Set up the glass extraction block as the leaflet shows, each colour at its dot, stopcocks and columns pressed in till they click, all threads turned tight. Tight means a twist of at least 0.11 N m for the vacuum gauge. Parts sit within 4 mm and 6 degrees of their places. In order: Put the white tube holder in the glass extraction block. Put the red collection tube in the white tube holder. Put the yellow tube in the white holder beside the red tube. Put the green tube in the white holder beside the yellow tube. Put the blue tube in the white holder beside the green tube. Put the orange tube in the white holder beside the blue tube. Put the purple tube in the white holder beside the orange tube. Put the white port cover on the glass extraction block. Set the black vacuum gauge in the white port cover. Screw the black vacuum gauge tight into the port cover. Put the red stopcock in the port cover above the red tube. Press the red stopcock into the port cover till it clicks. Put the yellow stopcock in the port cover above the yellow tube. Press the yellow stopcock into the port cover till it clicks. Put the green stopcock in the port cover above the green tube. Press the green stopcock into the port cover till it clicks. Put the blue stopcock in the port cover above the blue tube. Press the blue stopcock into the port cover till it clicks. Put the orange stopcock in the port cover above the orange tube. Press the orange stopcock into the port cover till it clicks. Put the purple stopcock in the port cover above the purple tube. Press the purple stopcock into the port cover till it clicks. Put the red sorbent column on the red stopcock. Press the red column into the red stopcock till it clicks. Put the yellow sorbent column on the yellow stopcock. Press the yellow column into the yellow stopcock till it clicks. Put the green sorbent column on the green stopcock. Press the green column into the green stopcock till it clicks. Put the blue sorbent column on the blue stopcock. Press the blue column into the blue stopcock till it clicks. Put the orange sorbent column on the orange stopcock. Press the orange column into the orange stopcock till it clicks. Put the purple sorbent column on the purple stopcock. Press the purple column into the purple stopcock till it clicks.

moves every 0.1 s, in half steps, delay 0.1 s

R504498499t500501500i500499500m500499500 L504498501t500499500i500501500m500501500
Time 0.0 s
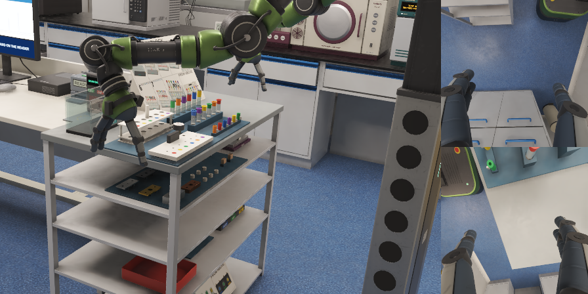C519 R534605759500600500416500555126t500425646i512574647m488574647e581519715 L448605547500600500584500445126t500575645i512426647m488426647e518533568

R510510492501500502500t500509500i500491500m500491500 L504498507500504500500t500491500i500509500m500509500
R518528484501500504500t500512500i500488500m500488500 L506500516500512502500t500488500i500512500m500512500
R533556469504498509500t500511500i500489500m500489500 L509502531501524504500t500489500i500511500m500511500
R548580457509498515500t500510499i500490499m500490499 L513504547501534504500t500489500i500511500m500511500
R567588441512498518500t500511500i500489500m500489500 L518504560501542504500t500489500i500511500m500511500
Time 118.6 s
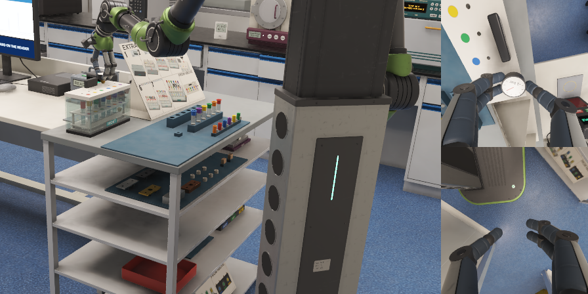C519 R603674636500600500468500595039t500471645i512528647m488528647e618565587 L402595713500600500428500569032t500525645i512476647m488476646e466548633

L502496499500496500500t500494499i500505499m500505499
L502496499500494500500t500498500i500502500m500502500
L502496499500490500500t500501500i500499500m500499500
L502498499500484500500t500502500i500498500m500498500
L503498497500454500500t500503500i500496500m500497500
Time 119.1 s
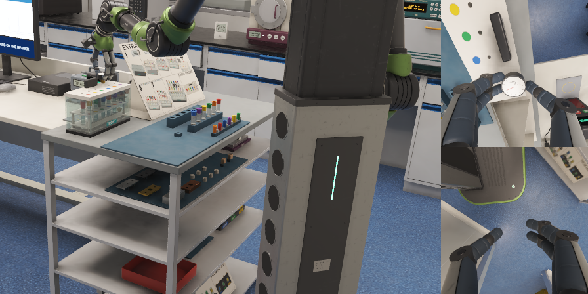C519 R603674636500600500468500595039t500471645i512528647m488528647e618565587 L402595713500600500426500567034t500526645i512475647m488475647e467548633

L501498496500422500500t500503500m500497500
L501498496500398500500
L500498498500388502500i500498500
L500498498500386502500
L500498498500384502500t500501500
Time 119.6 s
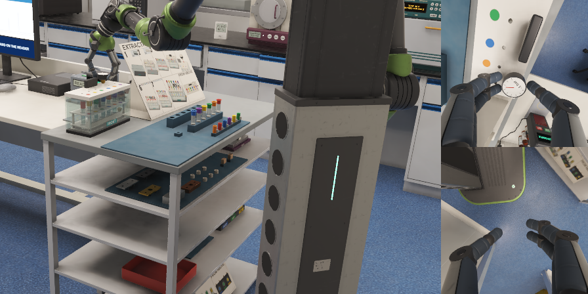C519 R603674636500600500468500595039t500471645i512528647m488528647e618565587 L402595713501600500401501512041t500530645i512471647m488471647e467545638

L501498496500386502500
L501496496500392502500
L501496496498422501500
hold
L503496497
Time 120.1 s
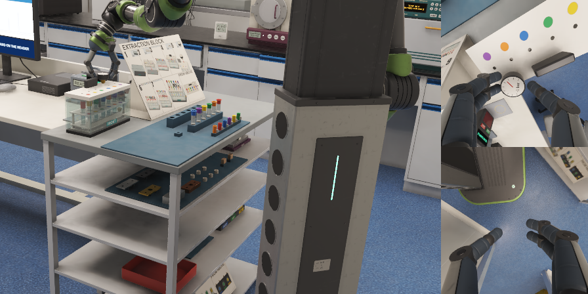C519 R603674636500600500468500595039t500471645i512528647m488528647e618565587 L402595713500600500419500442043t500530645i512470647m488471647e462530649

L503496497500498500500
hold
hold
L502498499500504500500t500496500i500505500m500505500
L502498499500506500500t500495500i500506500
L502498499500510500500t500495500m500506500
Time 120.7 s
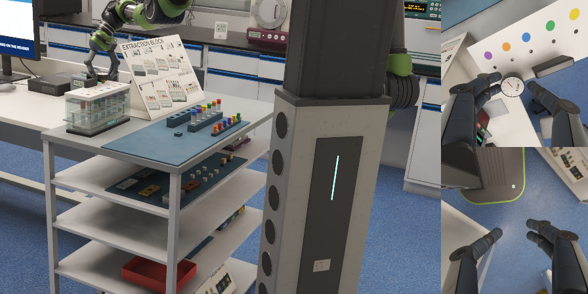C519 R603674636500600500468500595039t500471645i512528647m488528647e618565587 L402595713500600500420500440041t500530645i512471647m488472647e462528651

L502498499500516500500t500495500i500506500m500500499
L500498498502546500500t500498499i500502499m500502499
L500500498500578500500t500495499i500504499m500505499
L500498498500602500500t500493498i500506498m500508499
L502498499500612500500t500494498m500506498
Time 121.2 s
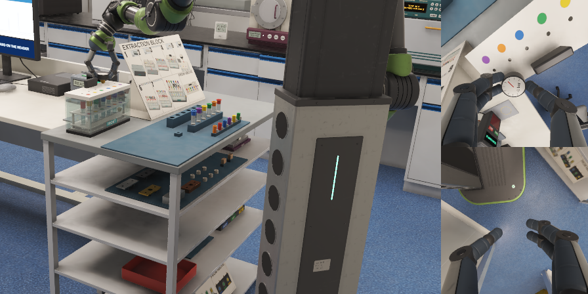C519 R603674636500600500468500595039t500471645i512528647m488528647e618565587 L402595713500600500408500460034t500526645i512475647m488474647e464534647

L502498499502614500500t500493498m500506498
L502498499502614500500t500492498
L500498498502614500500i500506498m500507499
L500496500502608500500
L500496500502578500500
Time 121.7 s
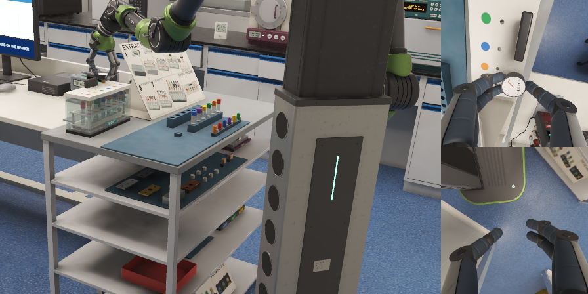C519 R603674636500600500468500595039t500471645i512528647m488528647e618565587 L402595713501600499409501541033t500526645i512476647m488475646e467547635

L500496500502542500500m500507498
hold
hold
hold
hold
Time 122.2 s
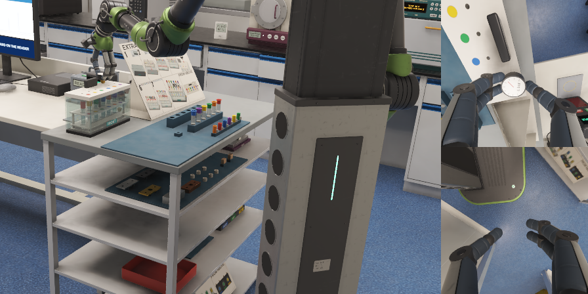C519 R603674636500600500468500595039t500471645i512528647m488528647e618565587 L402595713500600500428500569033t500525645i512476646m488475647e466548632

hold
L503496497
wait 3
L503496497500498500500t500494498i500505499m500505499
L503496497500494500500t500498500i500502500m500502500
L502496499500490500500t500501500i500499500m500499500
L502496499500484500500t500502500i500498500m500498500
L502496499500456500500t500503500i500496500m500497500
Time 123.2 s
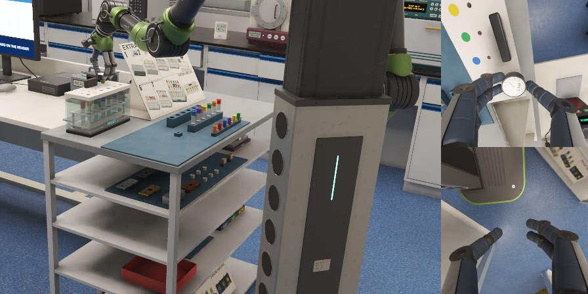C519 R603674636500600500468500595039t500471645i512528647m488528647e618565587 L402595713500600500426500567035t500527646i512475647m488475647e467548632

L503498497500422500500t500503500m500497500
L503498497500398502500i500497500
L500498498500388502500
L500498498500386502500
L500496498500384502500
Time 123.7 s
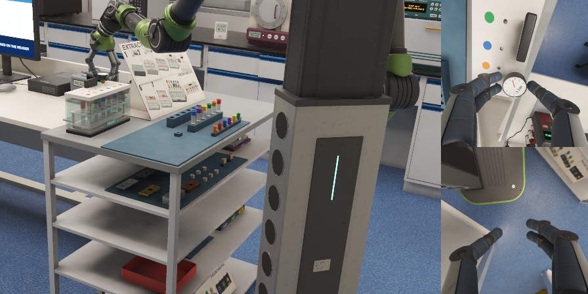C519 R603674636500600500468500595039t500471645i512528647m488528647e618565587 L402595713501600500402500520042t500530645i512471647m488471647e467545637

L501496496500384502500
L501496496498390501500
L501496496498422500500
hold
L503496497500488500500
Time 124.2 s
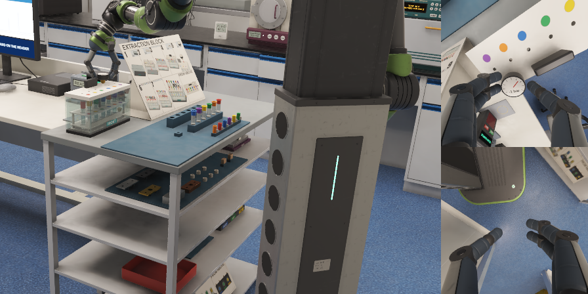C519 R603674636500600500468500595039t500471645i512528647m488528647e618565587 L402595713500600500417500444042t500530645i512471647m488471647e462530649

hold
hold
hold
hold
hold
L500500498
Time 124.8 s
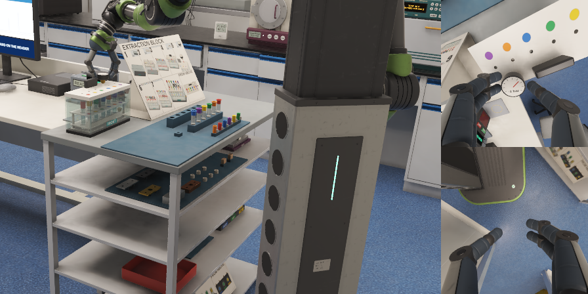C519 R603674636500600500468500595039t500471645i512528647m488528647e618565587 L402594713500600500420500440042t500530645i512471647m488471647e462528650

L500500498
hold
L502498499
L502498499
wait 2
L502498499500502500500t500495500i500505500m500506500
L502498499500506500500
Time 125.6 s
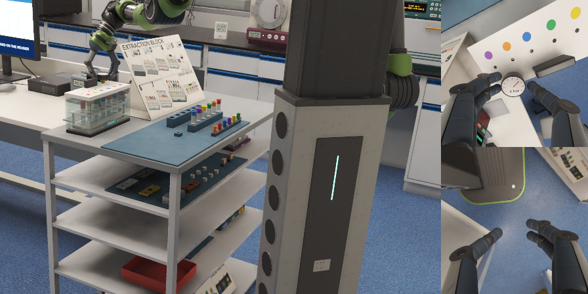C519 R603674636500600500468500595039t500471645i512528647m488528647e618565587 L402595713500600500420500440042t500530645i512471647m488471647e462528650

L502498499500510500500t500495500i500505500m500506500
L500498498500516500500t500495500i500506500m500501500
L500498498500544500500t500498499i500502499m500502499
L500498498500578500500t500495498i500504498m500505498
L502498499500604500500t500493498i500506498m500508498
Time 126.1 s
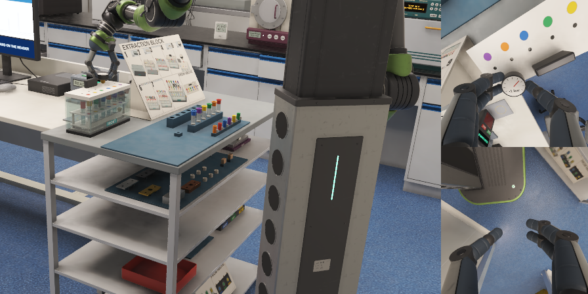C519 R603674636500600500468500595039t500471645i512528647m488528647e618565587 L402595713500600500414500448034t500526646i512475647m488475647e463531649

L502498499502612500500i500505499m500506499
L502496499502614500500i500505499
L500496498502614500500t500493498
L500498498502614500500i500506498m500507498
L500498500501608502500t500492498i500507498
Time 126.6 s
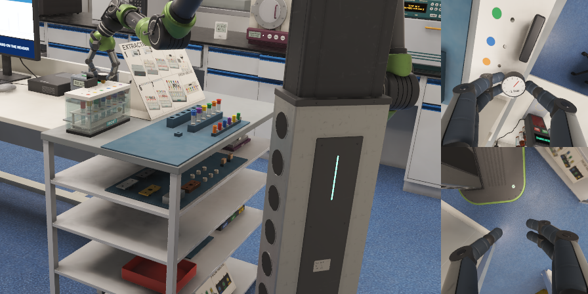C519 R603674636500600500468500595039t500471645i512528647m488528647e618565587 L402595713501600499403501525033t500525645i512475647m488476647e467545637

L500496500501578502500
hold
hold
hold
hold
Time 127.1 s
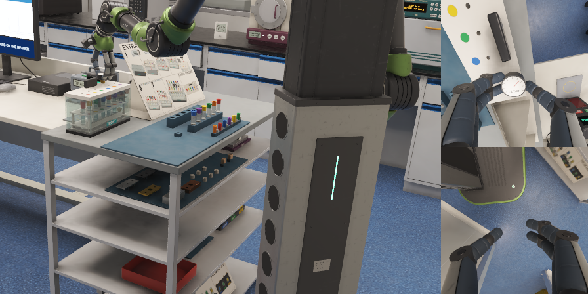C519 R603674636500600500468500595039t500471645i512528647m488528647e618565587 L402595713499600500428500569032t500525645i512476646m488476647e467548633

hold
hold
L503496497
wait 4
L503496497500498500500t500496499i500503499m500504499
L503496497500494500500t500499500i500501500m500501500
L502496499500492500500t500502500i500498500m500498500
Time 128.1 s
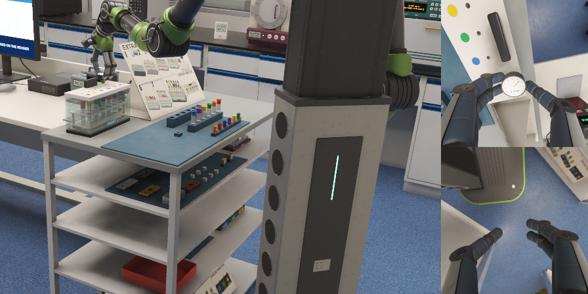C519 R603674636500600500468500595039t500471645i512528647m488528647e618565587 L402595713500600500427500569033t500526645i512475646m488476647e467549632

L502496499500484500500t500503500i500497500m500497500
L502496499500456500500t500504500i500496500m500496500
L503498497500422500500t500503500
L501498496500398500500m500497500
L500498498500388500500
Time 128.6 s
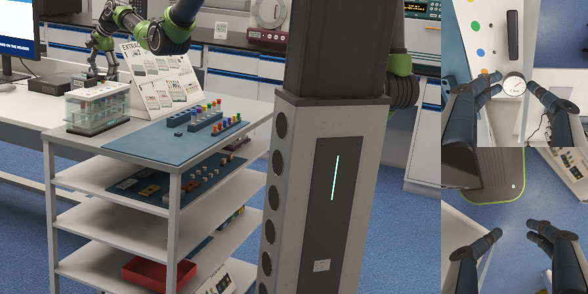C519 R603674636500600500468500595039t500471645i512528647m488528647e618565587 L402595713500600500410500544041t500530645i512471647m488472647e467548634

L500498498500386502500
L500496498500384502500
L501496496500384502500
L501496496500390502500
L501496496500422502500
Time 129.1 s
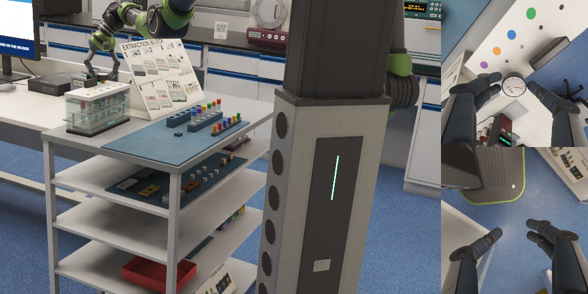C519 R603674636500600500468500595039t500471645i512528647m488528647e618565587 L402595713500600501408501462043t500530645i512471647m488470647e465537645

hold
hold
hold
hold
hold
hold
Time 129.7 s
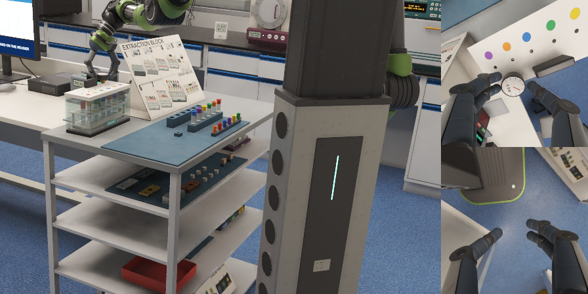C519 R603674636500600500468500595039t500471645i512528647m488528647e618565587 L402595713500600500420500440043t500530645i512471647m488470647e462529650

hold
L502500499
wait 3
L502498499500502500500t500496500i500504500m500505500
L500498498500506500500t500495500i500505500m500506500
L500498498500508500500t500495500i500505500m500506500
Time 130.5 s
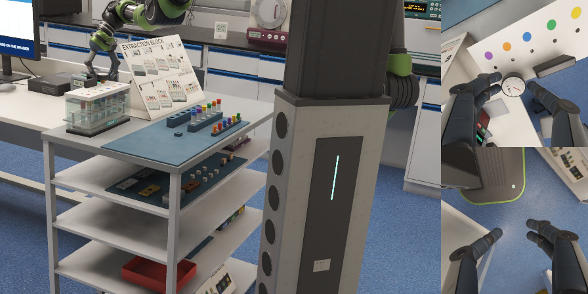C519 R603674636500600500468500595039t500471645i512528647m488528647e618565587 L402595713500600500420500440043t500530645i512471647m488470647e462529650

L500498498500516500500t500495500i500505500m500506500
L502498499500546500500t500498499i500502499m500503499
L502498499500578500500t500495498i500504498m500505498
L502498499500602500500t500492497i500506498m500507497
L500496498500612500500t500491498m500506498
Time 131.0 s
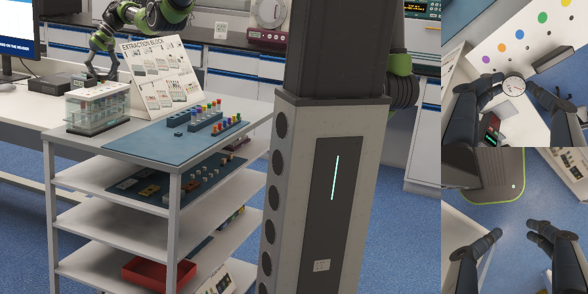C519 R603674636500600500468500595039t500471645i512528647m488528647e618565587 L402595713500600500408500460034t500526645i512475646m488476647e464534647

L500496498500614500500t500493498i500505499
L500496498502616500500t500493498i500506499
L502496500502614500500t500492498
L502496500502608500500
L500496500502576500500
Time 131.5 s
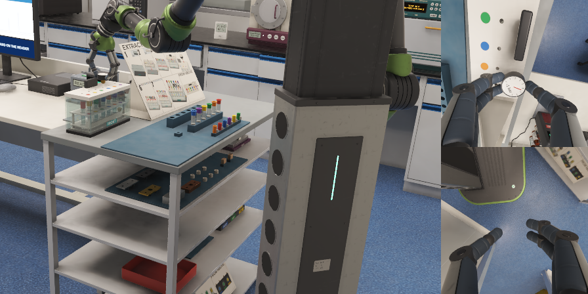C519 R603674636500600500468500595039t500471645i512528647m488528647e618565587 L402595713501600499406501533033t500525645i512475646m488476646e467547635

L500496498502542500500
hold
hold
hold
L502496499502496500500t500494499i500505499m500505499
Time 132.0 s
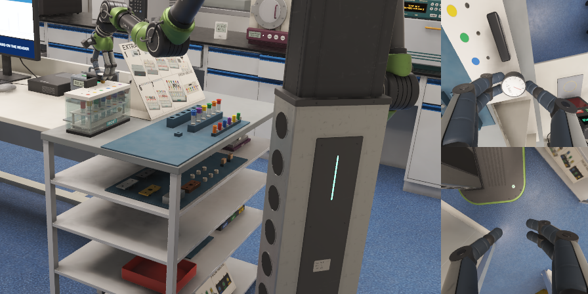C519 R603674636500600500468500595039t500471645i512528647m488528647e618565587 L402595713500600500428500569033t500525645i512475646m488475646e467548632

L502496499500494500500t500498500i500502500m500502500
L502496499500490500500t500501500i500499500m500499500
L502496499500484500500t500502500i500498500m500498500
L502498499500454500500t500503500i500496500m500497500
L503498497500422500500
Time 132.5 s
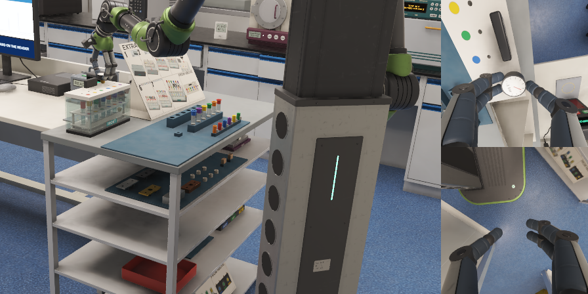C519 R603674636500600500468500595039t500471645i512528647m488528647e618565587 L402595713500600500424500565036t500527645i512474647m488474647e467548633

L501498496500398500500m500498500
L501498496500388502500m500498500
L500498498500386502500t500501500
L500498498500384502500
L500498498500386502500t500501500
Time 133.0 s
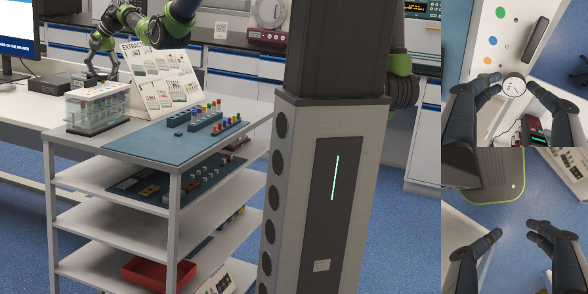C519 R603674636500600500468500595039t500471645i512528647m488528647e618565587 L402595713501600500400501503041t500529645i512471647m488471647e467543640

L501496496500392502500t500501500
L501496496498424501500
L503496497498458500500
L503496497
hold
